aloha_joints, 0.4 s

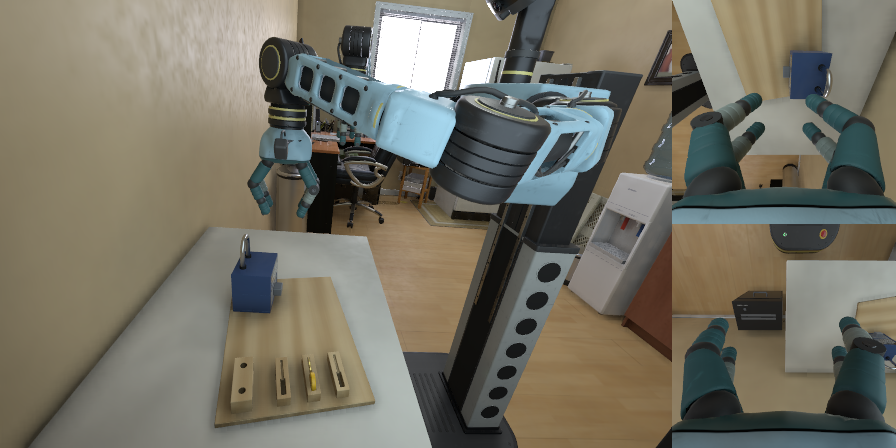R joints 88 39 -62 114 100 -115 -13, 390 -129 286, 0 0 -100, 0 100 0, 112, tips 19 -66 131, 19 66 131, -19 66 131, -19 -66 131. L joints 84 41 -72 88 -96 104 46, 524 198 202, 1 0 -100, 100 -2 1, 44, tips 18 30 131, 19 -31 131, -19 -31 131, -19 30 131. Torso joints 680. Base. Camera 478 715 394, -9 -92 -39, -99 5 9
[1.464, 0.707, -1.251, 1.543, -1.667, 1.809, 0.795, 0.40, 0.018, 0.030, 0.131, 0.019, -0.031, 0.131, -0.019, -0.031, 0.131, -0.019, 0.030, 0.131, 1.538, 0.681, -1.076, 1.993, 1.751, -2.012, -0.226, 1.00, 0.019, -0.066, 0.131, 0.019, 0.066, 0.131, -0.019, 0.066, 0.131, -0.019, -0.066, 0.131, 0.680, 0.000, 0.000, 0.000]

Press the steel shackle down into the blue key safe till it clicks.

[1.461, 0.710, -1.251, 1.547, -1.662, 1.811, 0.797, 0.41, 0.018, 0.030, 0.130, 0.019, -0.031, 0.131, -0.019, -0.031, 0.131, -0.019, 0.031, 0.131, 1.538, 0.681, -1.076, 1.993, 1.750, -2.012, -0.226, 1.00, 0.019, -0.066, 0.131, 0.019, 0.066, 0.131, -0.019, 0.066, 0.131, -0.019, -0.066, 0.131, 0.680, 0.000, 0.000, 0.000]
